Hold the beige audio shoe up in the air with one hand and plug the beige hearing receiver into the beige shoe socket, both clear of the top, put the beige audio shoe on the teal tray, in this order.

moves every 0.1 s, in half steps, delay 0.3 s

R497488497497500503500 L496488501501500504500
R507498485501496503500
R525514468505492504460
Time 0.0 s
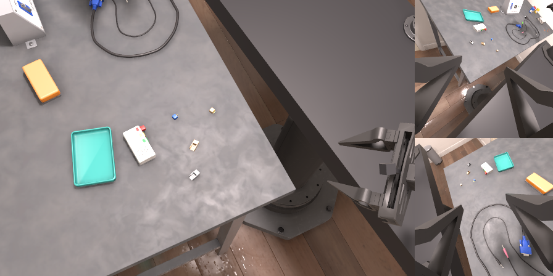C566 R463658420512560421401502487066 L559660311429559538531478592066

R546534444511484506460
R568550424516476508486
R575556409517472512500
R576554401518470515500
R574552399518470517500
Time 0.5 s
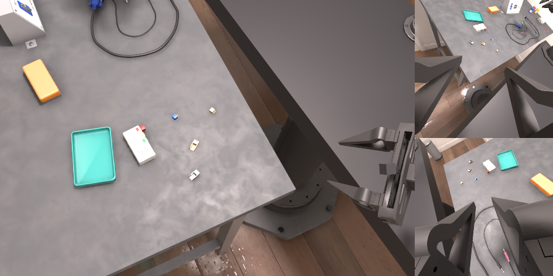C566 R466660416513562423401501484026 L559660311429559538531478592066

R574550399518470517500
R573548396515470518500
R575548397516470516500
R575548397516470516500
R575548397516468516500
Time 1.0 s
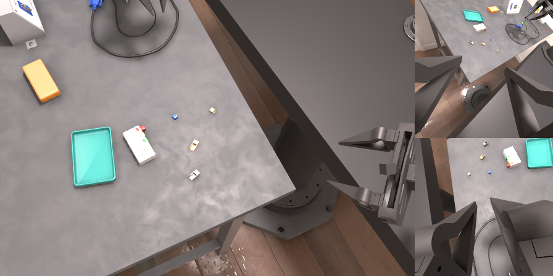C566 R481673398523574436407498464021 L559660311429559538531478592066

R576550395516468516500
R576554395516468516500
R574562399516468516500
R571570402516468516500
R558566416512472515500
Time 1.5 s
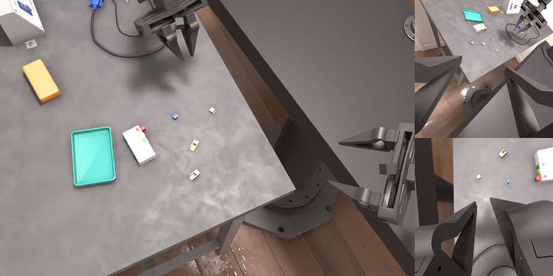C566 R497686380528584453417497445021 L559660311429559538531478592066

R544556433509476511500
R526536454504484508500
R511514468501492504500
hold
hold
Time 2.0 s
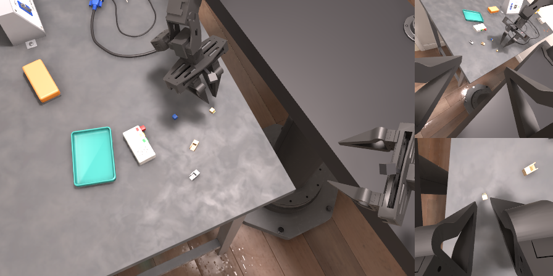C566 R511701364528591470430498429021 L559660311429559538531478592066

hold
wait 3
R498494493
R496506501496502501500
R495518503494502500500
R494526506494502498500
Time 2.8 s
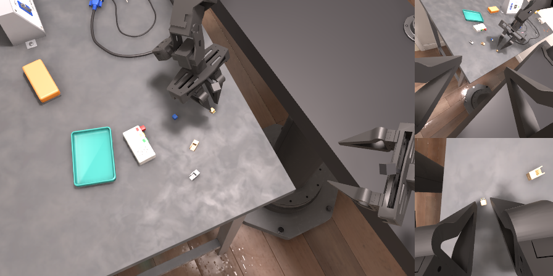C566 R512705362528592474433499426021 L559660311429559538531478592066

R492524504
R494516500
R494508498
R497500497
hold
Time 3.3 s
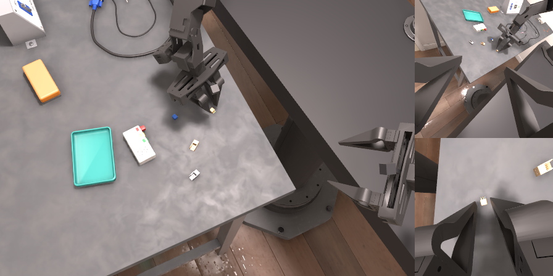C566 R512710363528592471432498426021 L559660311429559538531478592066

hold
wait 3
R497492497497500501478
hold
hold
hold
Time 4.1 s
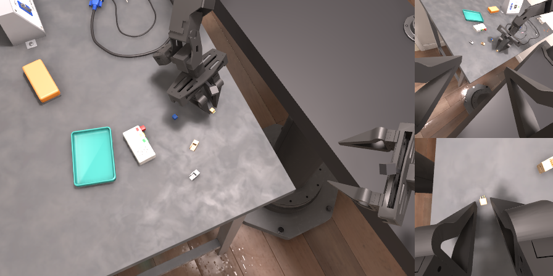C566 R511711363528592471432498427021 L559660311429559538531478592066

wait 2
R495480490496488501500
R494470487495474503500
R494464485495452503500
R494466481495434503500
R497472484497422503500
R501478485497418503500
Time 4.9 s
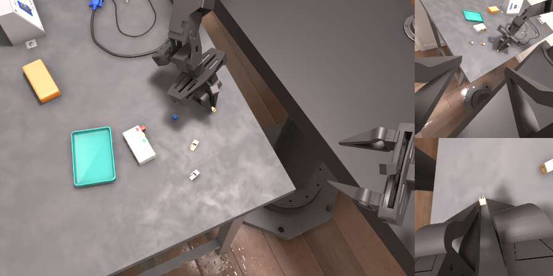C566 R512711363529592473436498423009 L559660311429559538531478592066

R503482486497416503500
R503484486497416503500
R503484486496414505500
R504484487496414505500
R504484487496414505500
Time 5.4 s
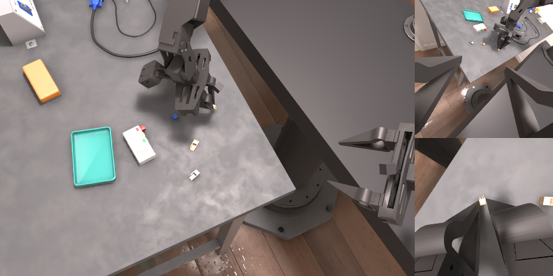C566 R512708363537592488477497403009 L559660311429559538531478592066

R504484487496416505500
R504484487496416505500
R504484487496414505500
R504484489496414505500
R504484489496414505500
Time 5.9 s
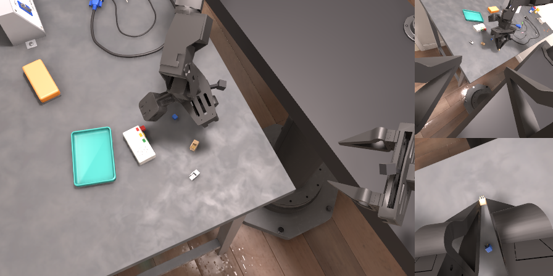C566 R512709362535593513541497409009 L559660311429559538531478592066

R504482487494416504500
R503482486494416504500
R503484486494416504500
R503482486494416504500
R504476487492416504500
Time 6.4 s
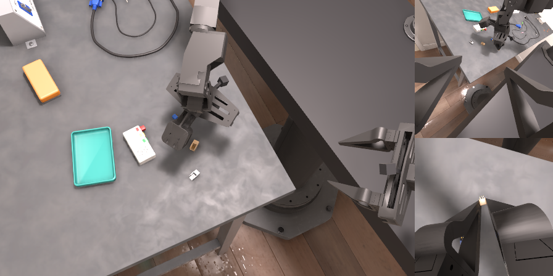C566 R513709362520593530585498448009 L559660311429559538531478592066

R504472487492418504500
R504474487490430503500
R501478490492444504500
R500490494495462503500
R499500496496474501500
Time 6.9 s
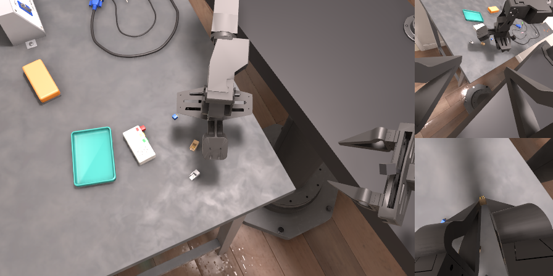C566 R513709362500594535600499504009 L559660311429559538531478592066

R500500494496484501500
hold
hold
hold
R503488497497498501514
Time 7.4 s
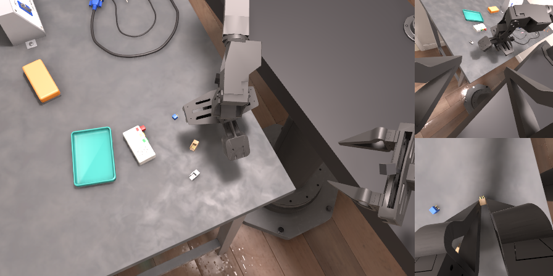C566 R513712362490594533595499530009 L559660311429559538531478592066

hold
hold
hold
hold
hold
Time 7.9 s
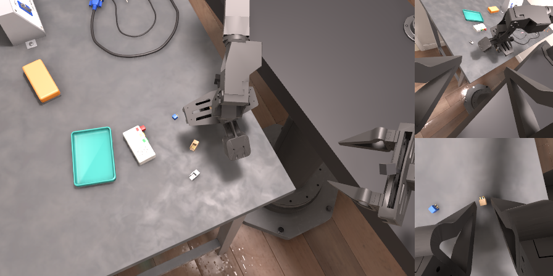C566 R513712362489594533595500532023 L559660311429559538531478592066

R499452489490508499500
R494418481483520501500
R483394456470542501500
R471384431458560499500
R460412413454572499500
R454442404454576499500
R455464402456576500500
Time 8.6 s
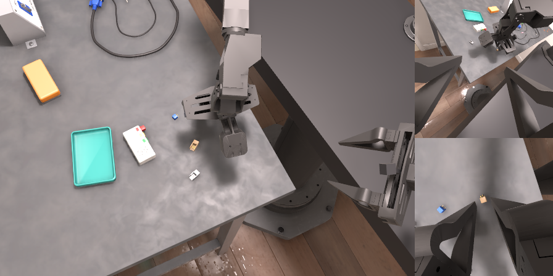C566 R513707361492595529598502520023 L559660311429559538531478592066

R458484406458572499500
R466502425465562497500
R474508445473548497500
R484504465481530500500
hold
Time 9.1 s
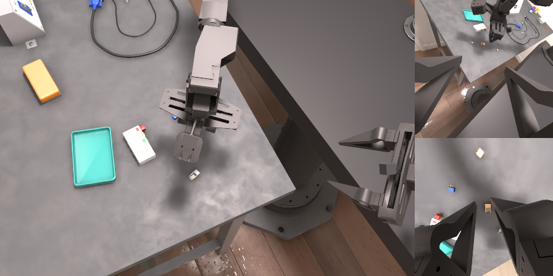C566 R506701346501600507596501472023 L559660311429559538531478592066

hold
hold
hold
hold
hold
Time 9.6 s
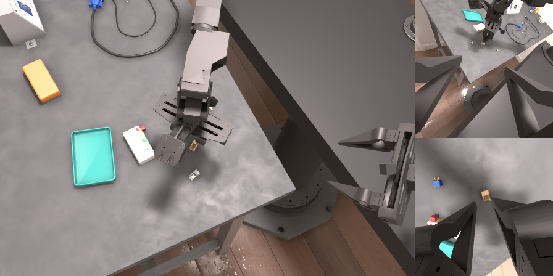C566 R502705340502600496588497453023 L559660311429559538531478592066

R499488489496500499500
R499492483494500498500
R500502481492500497500
R500506481492500497500
R501512485494500498500
R500514494497500497500
R497504495
hold
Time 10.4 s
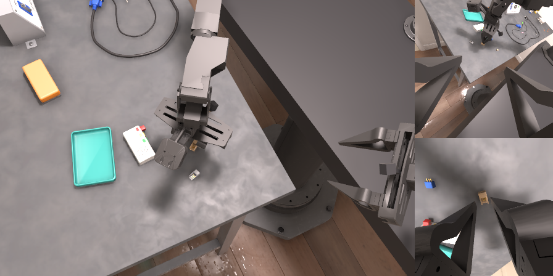C566 R503708339503600496588495453023 L559660311429559538531478592066

R495490496
hold
hold
hold
hold
hold
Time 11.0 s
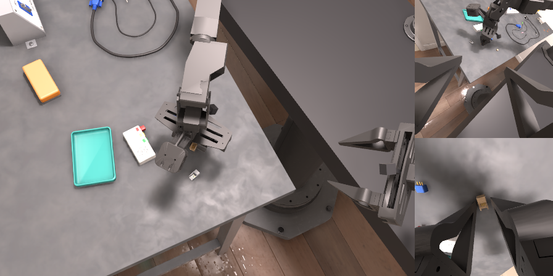C566 R504711339504600496588494453023 L559660311429559538531478592066

R496486494497498501477
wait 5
R501454492496514501500
R504428493493530502500
R506420496493560502500
R508420496491584501500
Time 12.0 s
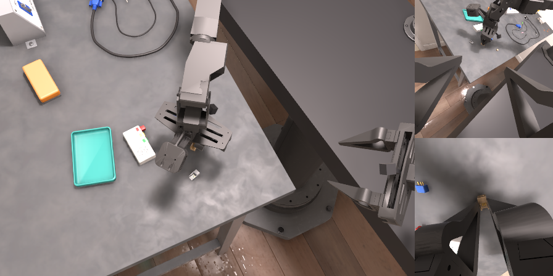C566 R503711340504600497588495453011 L559660311429559538531478592066

R508436501492600499500
R507452504494606498500
R504458508494608498500
R502458507495608496500
R499458508493608496500
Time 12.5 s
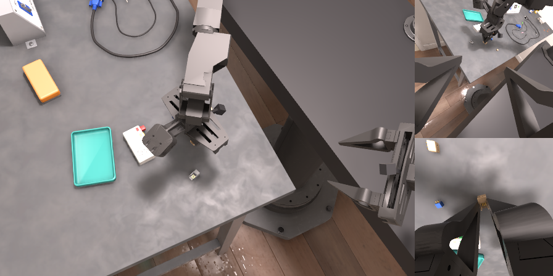C566 R504707341503600497566496425011 L559660311429559538531478592066

R496460507493606496500
R494468504493592496500
R493480502493570496500
R494498500494546498500
R494510500496528499500
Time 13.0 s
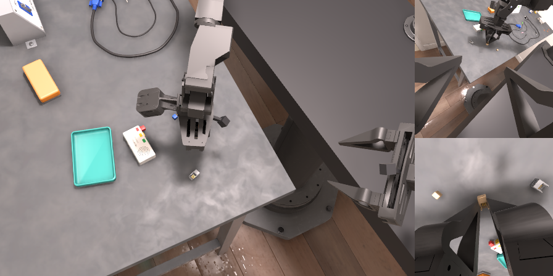C566 R505707345502600498485498401011 L559660311429559538531478592066

R495506496
hold
hold
hold
R497490497498502499512
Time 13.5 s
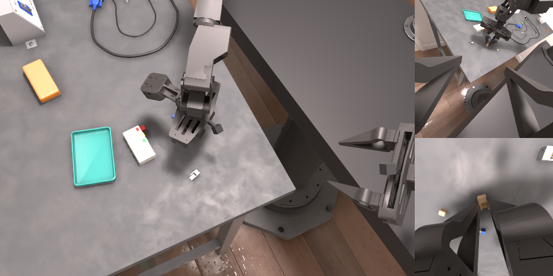C566 R504710347503600497454499411011 L559660311429559538531478592066

hold
hold
R495488496
hold
hold
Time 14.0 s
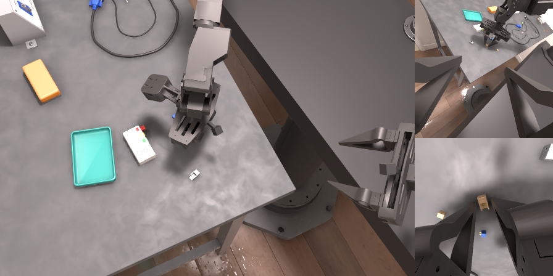C566 R504712347503600497453499412023 L559660311429559538531478592066

R496460492491502497500
R496436488486500491500
R496424486479500480500
R494416481470500469500
R493426483469502462500
R492436487467504459500
R491440489469504460500
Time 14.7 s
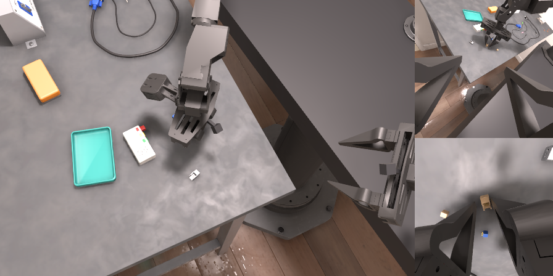C566 R505710347508600495454500411023 L559660311429559538531478592066

R491444490470504458500
R487462494472504457500
R484482497474504458500
R484488497477504463500
R488494498482504471500
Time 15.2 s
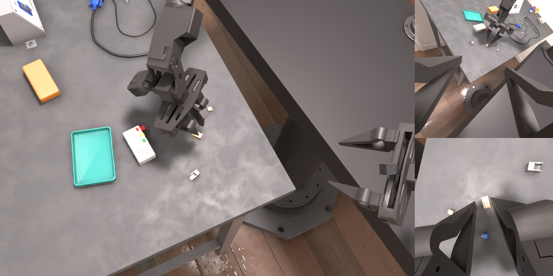C566 R505704347534592480453498412023 L559660311429559538531478592066

R496494499490504480500
hold
hold
R499486496496500499500
hold
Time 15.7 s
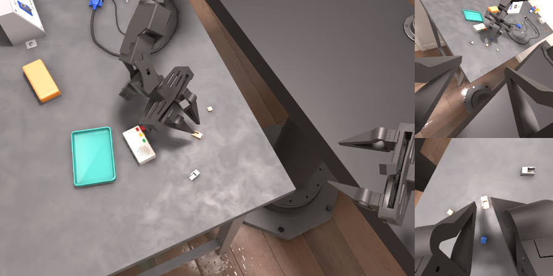C566 R502704347554578468451498413023 L559660311429559538531478592066

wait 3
R502494494
R507502492496498501500
R508514490494498500500
R508520490
R506518487494498500500
R504510487494500500500
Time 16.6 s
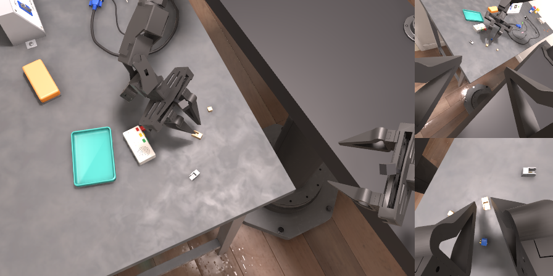C566 R503705347555577468451499413023 L559660311429559538531478592066

hold
hold
hold
hold
hold
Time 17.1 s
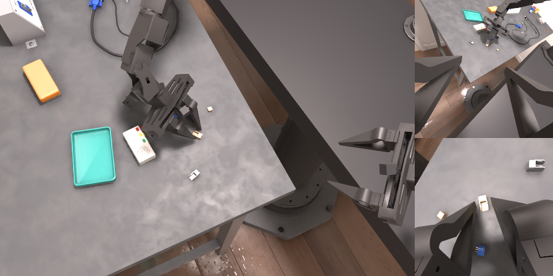C566 R503710346556576467451497413023 L559660311429559538531478592066

hold
hold
R499490496497498501500
R498494499
R496494501
R496492499497500501500
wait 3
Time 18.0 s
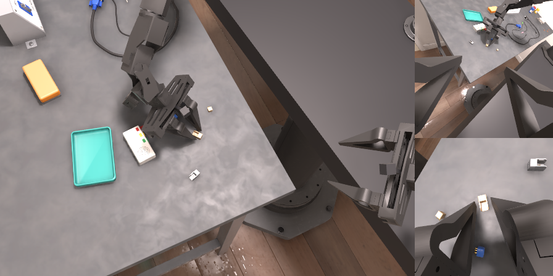C566 R503711347556576467452497412023 L559660311429559538531478592066

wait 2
R495488496498500499477
hold
R495488496
hold
R494488494497502501500
hold
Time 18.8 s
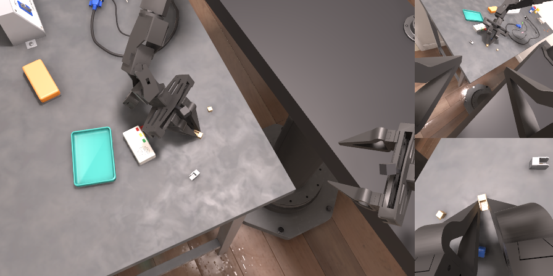C566 R503711347556576467452498412011 L559660311429559538531478592066

hold
R491454490495506503500 L477498518499508504500
R487422487492512504500 L460510537495516503460
R477400482490522503500 L439526562493524502460
R467384474489532502500 L427534579493530502460
R455390470491540501500 L419544589494534500490
R446398471491544501500 L414548591494536500500
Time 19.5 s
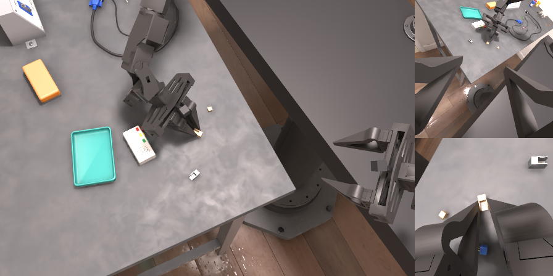C566 R503711347555577467450499413011 L558662313430560540535480591063

R439400467491546501500 L414550593494536500500
R434398463489544502500 L415550594494538500500
R432400462489544502500 L415550594492538499500
R432400462486542504500 L416550592492540499500
R438404464486538504500 L414548591489540501500
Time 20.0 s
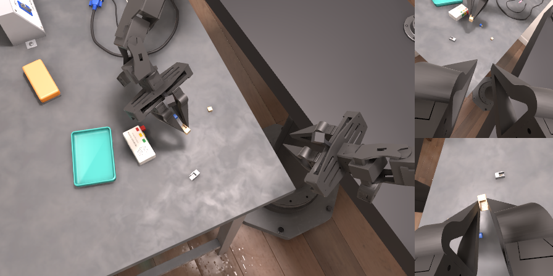C566 R496697343546576454430498428011 L544673328442564550556487582022

R449414470488530504500 L414550591489540502500
R463426477488518504500 L416550592489540502500
R477436482 L421554591490542503500
L424560586489542502500
L429564577489540502500
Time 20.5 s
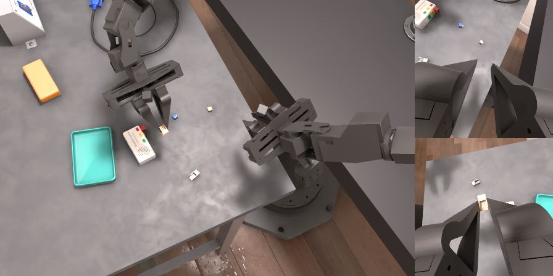C566 R485688339531576443413499451011 L527688347460571559577491563022

L443558563490534503500
L456544549492528504500
L472520533
hold
hold
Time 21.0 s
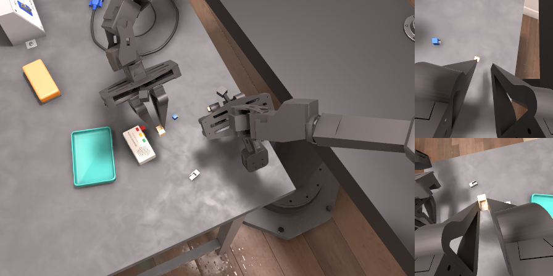C566 R484687338530576442412499452011 L515704361477576561591494542022

hold
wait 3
L484476503504502506500
L477478499
L472484495506502506500
L470490490506502508500
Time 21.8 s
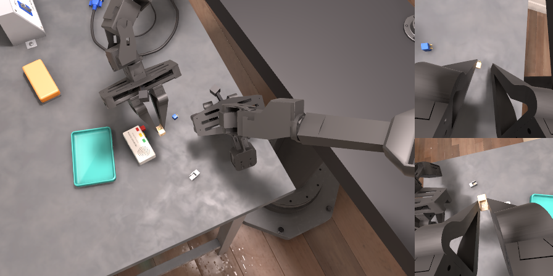C566 R484687338530576442412499452011 L513708363480577560593495537022

L473492491
L478492497
hold
hold
hold
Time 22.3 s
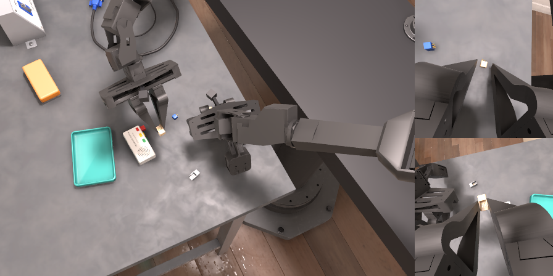C566 R484687338530576442412499452011 L511709362481576562594495535022

hold
hold
hold
hold
L485478501503498505478
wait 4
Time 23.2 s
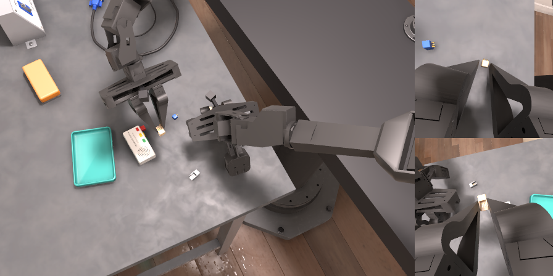C566 R484687338530576442412499452011 L511710362481576562594495535009

hold
L486440497
L486404491504494508500
L477372467504490508500
L465352440505486510500
L456366405503484510500
L448388379501484509500
L442402366501482509500
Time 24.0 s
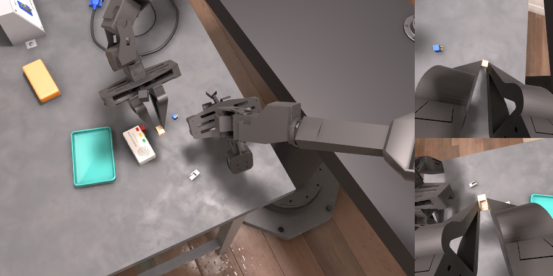C566 R484687338530576442412499452011 L511703360480576562593494537008

L436412364503482510500
L431426373502482507500
L425438392503482505500
L429446442503486505500
L444466492501490503500
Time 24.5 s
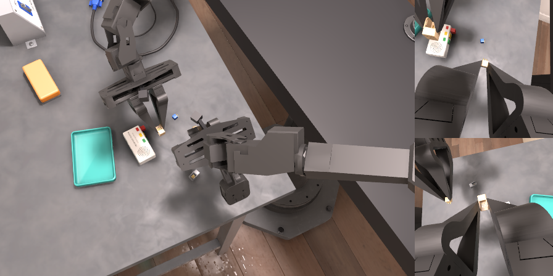C566 R484687338530576442412499452011 L502691337474576559588494547008

L463474521
hold
hold
hold
hold
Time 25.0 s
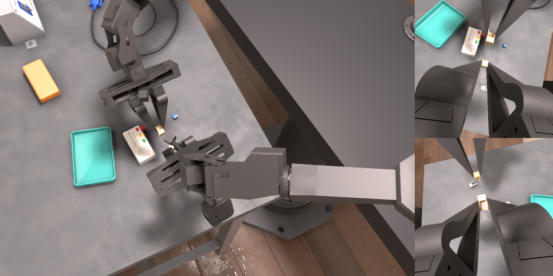C566 R484687338530576442412498452011 L491687328469576557584494554008

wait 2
L489474507
L486474510
L483474513
L482474517
L481474519500502506500
L482474521
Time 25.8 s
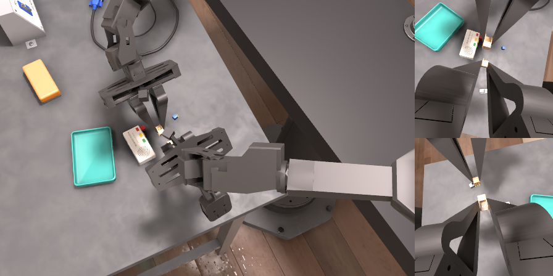C566 R484687338530576442412498452011 L491686329469576557584494554008

L483474520
L486474516
L489474513
R491450489
hold
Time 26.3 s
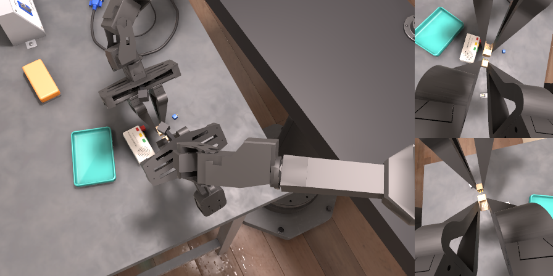C566 R484687338530575442412498452011 L489686332469577556584494553008

hold
hold
L492474510
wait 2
R503450486 L495472520503502505500
R512448483490498503500 L497472528503504505500
R522448478 L501470540504506506500
R534446475489494502500 L504468552
R544444470489492502500 L507466561504508508500
R553442469487490502500 L510466571504510508500
R560442467 L512464578
